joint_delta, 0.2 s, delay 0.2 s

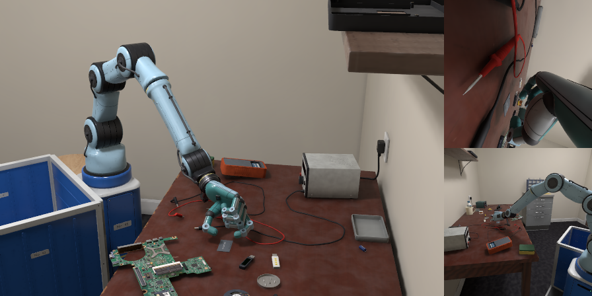R joints 87 18 39 75 21 -21 -89, 230 -874 28, -63 -62 -47, 70 -71 0, 27, tips 19 25 128, 19 87 130, 8 52 88, -12 48 78, -26 46 70. Camera -495 -1906 769, 53 77 -36, 82 -57 0

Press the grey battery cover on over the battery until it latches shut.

R527488529406421681638501t500500500i500500500m499500501r500500501l500500499
